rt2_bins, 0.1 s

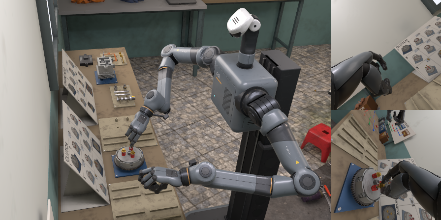R 514 -68 110, 48 -3 -88, 45 87 21, 0, tips 17 35 124, 25 58 125, 6 45 67, -13 41 60. L 529 306 198, 64 -12 -75, -74 14 -66, 13, tips 17 -26 108, 26 -67 110, 6 -44 75, -13 -40 67. Base. Camera 731 1221 1154, -23 -80 -55, -97 25 4

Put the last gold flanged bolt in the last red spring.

0 129 128 127 128 128 128 255 128 128 128 128 128 128 128 128 128 128 128 128 128 128 128 128 128 128 220 128 128 128 128 128 128 128 128 128 128 128 128 128 128 128
